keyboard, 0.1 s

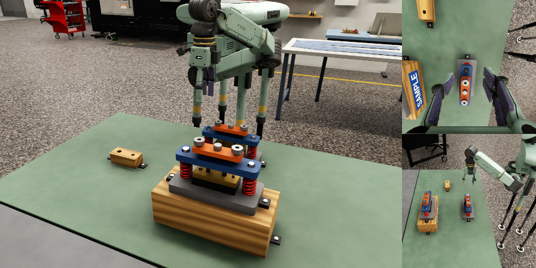R 11 299 858, 0 100 0, 34 0 94, 60. Base. Camera 505, 0 46 89, 100 -1 0

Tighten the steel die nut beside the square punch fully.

esc
